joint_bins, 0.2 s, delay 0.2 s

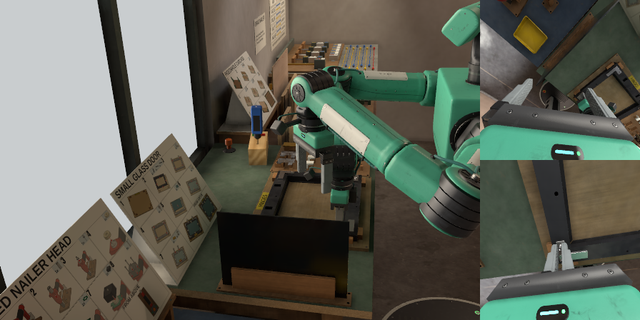R joints 97 -9 -105 94 -85 74 101, 415 185 47, 1 0 -100, 1 -100 0, 8. L joints 118 74 -91 111 -72 111 -105, 462 421 308, -1 0 -100, 56 -83 0, 110. Torso joints 572. Base. Camera 342 1461 821, 25 -88 -41, -97 -25 -6

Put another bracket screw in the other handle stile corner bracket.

127 127 127 127 128 128 128 0 128 128 128 128 128 128 128 255 128 128 128 128
